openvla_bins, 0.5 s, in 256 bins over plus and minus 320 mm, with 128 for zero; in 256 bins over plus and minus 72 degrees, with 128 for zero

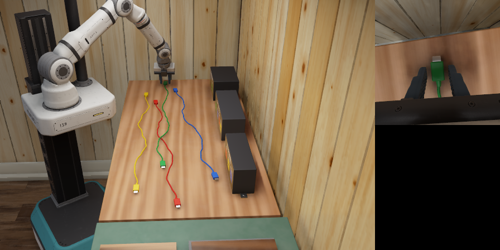R -125 -246 2204, 1 64 77, 100 1 -2, 35. Base. Camera 935, 0 -86 -51

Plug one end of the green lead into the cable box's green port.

128 128 128 128 128 128 0 128 128 128
